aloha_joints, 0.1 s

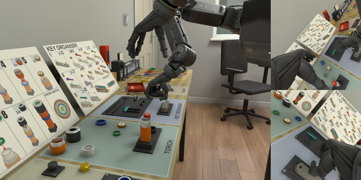R joints 107 19 -132 117 53 -71 136, 477 -86 38, 1 4 -100, 91 -41 0, 14, tips 14 21 91, 14 58 92, 6 37 62, -8 34 55, -18 33 49. L joints -56 140 61 103 105 -43 15, 540 93 242, 0 0 -100, -72 70 0, 81, tips 13 10 103, 18 -89 104, 3 -90 105, -11 -90 102, -24 -88 86. Torso joints 675. Base. Camera 661 693 307, -12 -95 -27, -99 13 -1
[-0.979, 2.446, 1.059, 1.801, 1.827, -0.749, 0.260, 1.00, 0.013, 0.010, 0.103, 0.018, -0.089, 0.104, 0.003, -0.090, 0.105, -0.011, -0.090, 0.102, -0.024, -0.088, 0.086, 1.861, 0.334, -2.311, 2.047, 0.918, -1.242, 2.368, 0.17, 0.014, 0.021, 0.091, 0.014, 0.058, 0.092, 0.006, 0.037, 0.062, -0.008, 0.034, 0.055, -0.018, 0.033, 0.049, 0.675, 0.000, 0.000, 0.000]

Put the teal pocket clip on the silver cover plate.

[-0.980, 2.446, 1.058, 1.801, 1.825, -0.747, 0.261, 1.00, 0.013, 0.010, 0.103, 0.018, -0.089, 0.104, 0.003, -0.090, 0.105, -0.011, -0.090, 0.102, -0.024, -0.088, 0.086, 1.828, 0.342, -2.290, 1.819, 0.961, -1.114, 2.112, 0.17, 0.014, 0.021, 0.091, 0.014, 0.058, 0.092, 0.006, 0.037, 0.062, -0.008, 0.034, 0.055, -0.018, 0.033, 0.049, 0.676, 0.000, 0.000, 0.000]
